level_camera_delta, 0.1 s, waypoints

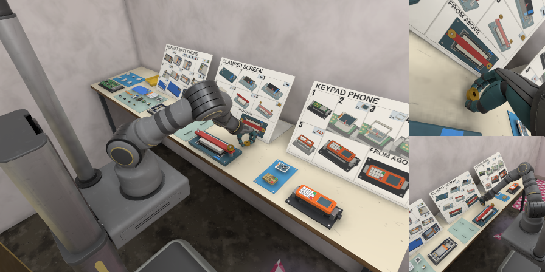R 126 666 839, 6 100 3, 92 -7 40, 26, tips 12 20 104, 20 58 105, 5 58 105. Base. Camera 680, -5 59 81, 100 9 0

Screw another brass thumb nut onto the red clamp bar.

R500500500500500500483t502519495i499492498m500492497 B500501500
